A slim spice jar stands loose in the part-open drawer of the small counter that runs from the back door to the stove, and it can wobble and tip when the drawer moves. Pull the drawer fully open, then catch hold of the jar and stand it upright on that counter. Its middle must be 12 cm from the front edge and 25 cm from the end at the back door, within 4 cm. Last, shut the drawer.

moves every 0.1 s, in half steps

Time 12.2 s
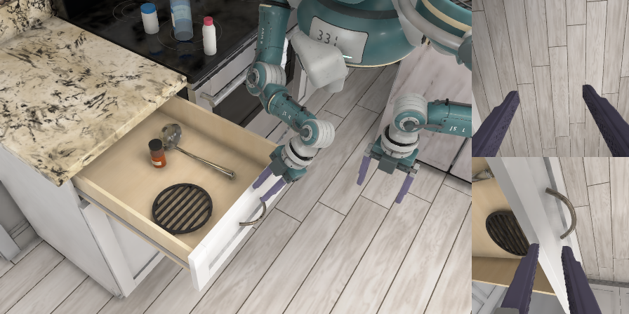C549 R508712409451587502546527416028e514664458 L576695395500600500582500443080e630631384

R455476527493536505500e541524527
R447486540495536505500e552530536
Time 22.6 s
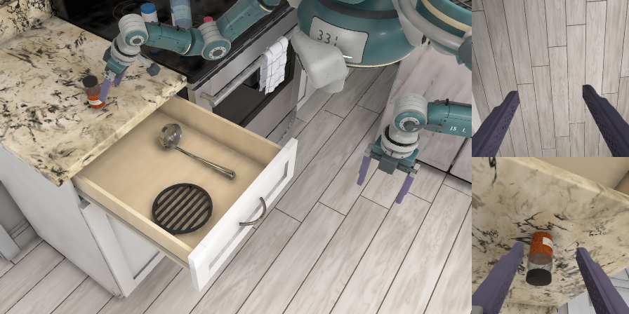C549 R408687478453587515465497406066e480658495 L576695395500600500582500443080e630631384

Re480474545
Re481472543
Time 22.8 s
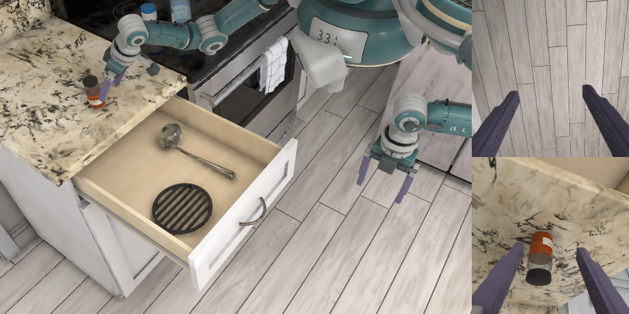C549 R408687478453587515465497406066e478655499 L576695395500600500582500443080e630631384

Re481468541
Re481464539
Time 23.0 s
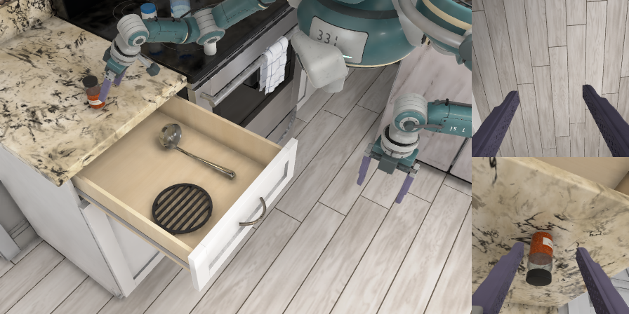C549 R408687478453587515465497406066e476652503 L576695395500600500582500443080e630631384

Re482462535
Re483460531
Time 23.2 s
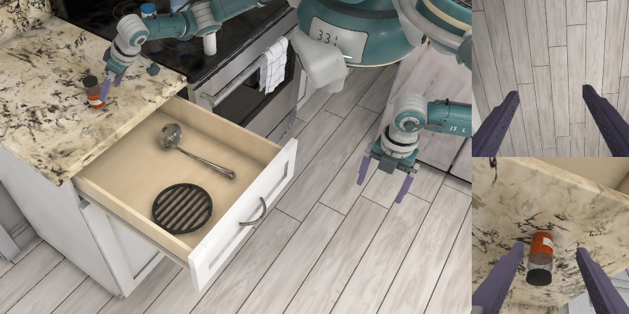C549 R408687478453587515465497407066e475649507 L576695395500600500582500443080e630631384

Re484458529
Re484456525
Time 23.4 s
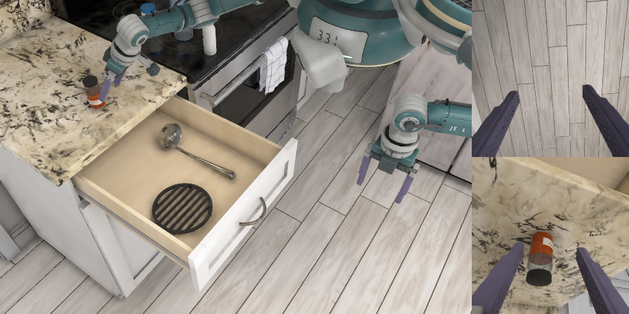C549 R408687478453587515465497407066e473644510 L576695395500600500582500443080e630631384

Re486456519
R500500498e486456516
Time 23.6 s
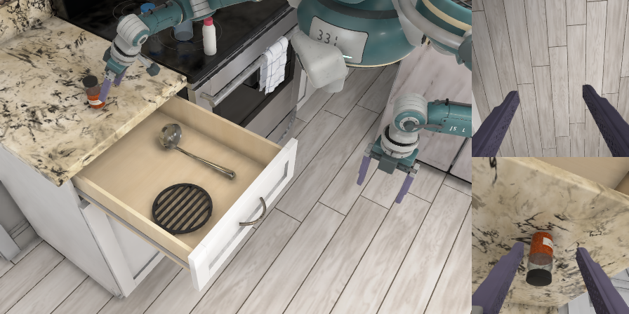C549 R408687478453587515465497407066e471640512 L576695395500600500582500443080e630631384

Re489462512
Re490462510
